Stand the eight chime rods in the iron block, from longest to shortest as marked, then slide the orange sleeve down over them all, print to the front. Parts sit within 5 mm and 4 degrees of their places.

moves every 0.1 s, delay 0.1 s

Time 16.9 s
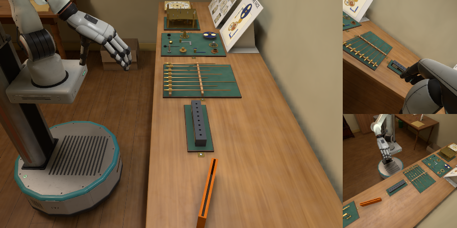C542 R442622458500600500600500499136t521485675i530648677m506649678r482650673l460647646e340549530

hold
B503497500
B509490500
B518480500
B527470500
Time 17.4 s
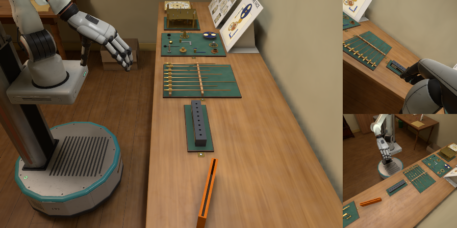C542 R445622454501600499600499499136t521485675i530648677m506649678r482650673l460647646e344549526

B534463500
B539458500
B541455500
B541454500
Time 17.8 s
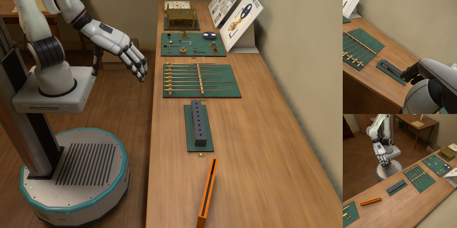C542 R464622433501600500600499499136t521485675i530648677m506649678r482650673l460647646e360549508

B539456499
B535461499
B530468500
B522476500
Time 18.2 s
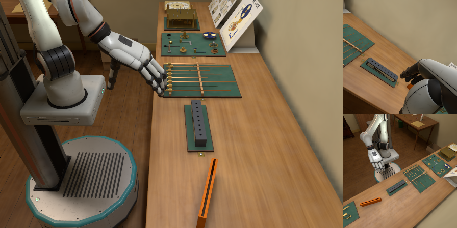C542 R477622418500600500600500499136t521485675i530648677m506649678r482650673l460647646e375548490

B513486500
hold
hold
hold
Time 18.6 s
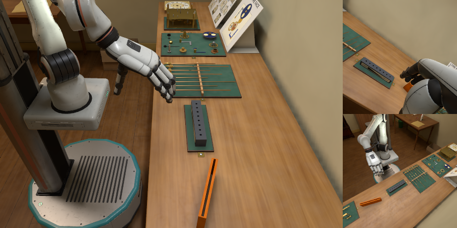C542 R480622415500600500600500499136t521485675i530648677m506649678r482650673l460647646e379548487

hold
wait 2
Ri501500500r500493501l500499500
Ri502500500m501500500r500461498l502479508
Ri503500500m503500500r502417467l507436502
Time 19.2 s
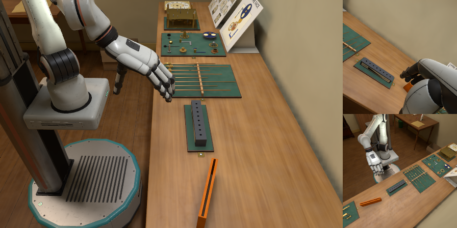C542 R480622415500600500600500499136t521485675i531648677m506649678r482643673l460645647e378549487

Rr503422431l510414467
Rm502500500r502459429l506439435
Rr501492461l502479443
Rr501500489
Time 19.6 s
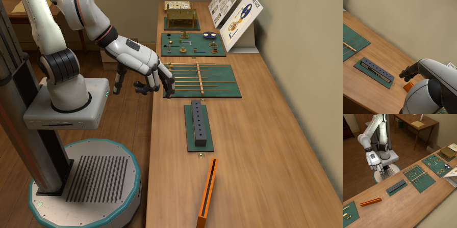C542 R480622415501600500600499499136t521484675i533648677m509649678r485557600l469553600e378549487

R500500500r501500497l501500496
R501500501500499500500t500504501i501493501m500496500l501501497
R504501504500497500500t500510501i501487501m500490500
R508503508500495500500t500511501i500487500m500488500
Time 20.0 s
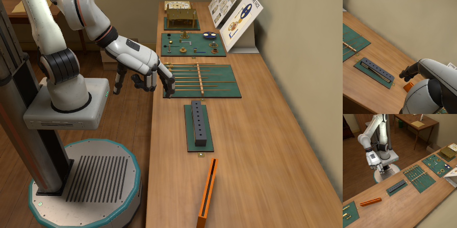C542 R480622415501600500600499500136t521487676i534643678m509646678r486557594l470555586e379548486

R514506513501491500500t500513500i500489500m500488500
R520509518501487501500t500512500i500488500m500488500
R524512523501484501500t500512500i500488500m500488500
R526512527501483500500t500513500i500488500m500488500
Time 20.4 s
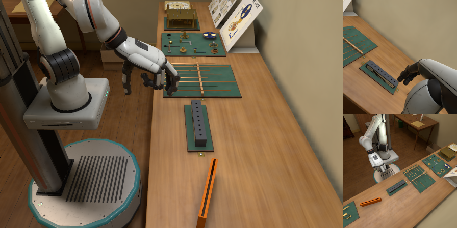C542 R487625422499600500599501515102t522504677i534625678m509630678r486557594l470556585e382547480

R526513529501482499500t500512500i500488500m500488500
R525513531501482499500t500511500i500488500m500488500
R524514532502482499500t500510500i500488500m500488500
R523514534502482498500t500510500i500488500m500488500
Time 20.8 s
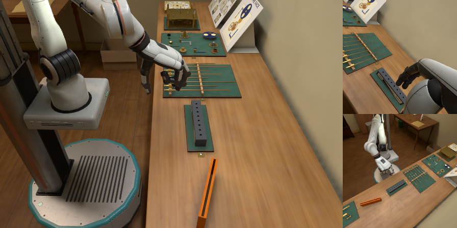C542 R498631435498600500591502541071t522519677i534609678m509614678r486557594l470556585e390545472

R522515536502482498500t500509500i500488500m500488500
R520516537502482498500t500509500i500488500m500488500
R519517539503482498500t500510500i500488500m500488500
R517517540503482498500t500510500i500487500m500488500
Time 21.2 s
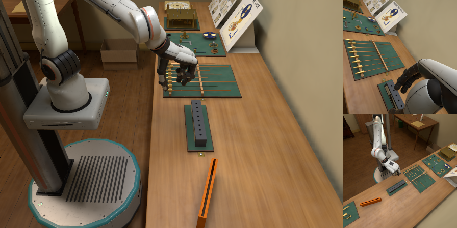C542 R508638450499600502576500565043t522531677i534593678m509598678r486557594l470556585e399545467

R516519542503482497500t500511500i500494500m500488500
R514520543503482497500t500511500i500494500m500494500
R512520544503482497500t500511500m500494500
R510521545503482497500t500505499i499495499m500496499r500501499
